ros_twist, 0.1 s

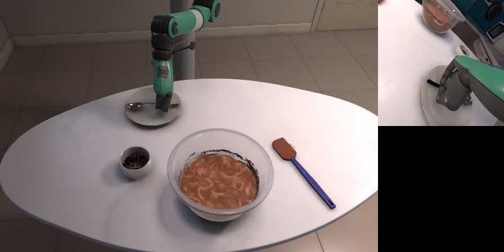R 369 -410 18, -11 -3 -99, 79 -61 -7, 0, tips 24 42 134, 27 69 135, 9 54 84. Camera 1110 -813 787, -57 39 -72, 57 82 0

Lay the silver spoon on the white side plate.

twist: {linear: {x: 0.000, y: 0.000, z: 0.000}, angular: {x: 0.00, y: 0.00, z: 0.00}}
gripper: {position: 0.007}
thumb: {thumb_x: 0.000, thumb_y: -0.054, thumb_z: -0.002}
index: {index_x: -0.010, index_y: 0.085, index_z: -0.002}
middle: {middle_x: 0.000, middle_y: 0.000, middle_z: 0.031}
